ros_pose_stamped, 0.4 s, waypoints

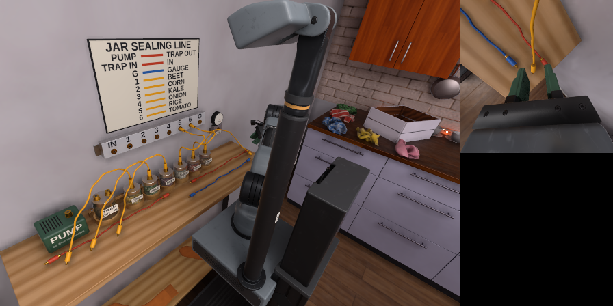R 397 -485 128, 53 22 -82, 78 -50 36, 30. Base. Camera -214 551 757, 51 -68 -53, -76 -65 10
pose: {position: {x: 0.3969, y: -0.4852, z: 0.1283}, orientation: {x: 0.815, y: 0.496, z: 0.297, w: 0.043}}
gripper: {position: 0.0296}
base: {forward: 0.0000, left: 0.0000, turn_left: 0.000}

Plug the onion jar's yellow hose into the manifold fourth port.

pose: {position: {x: 0.3869, y: -0.5011, z: 0.0933}, orientation: {x: 0.829, y: 0.471, z: 0.300, w: 0.042}}
base: {forward: 0.0002, left: 0.0000, turn_left: 0.000}
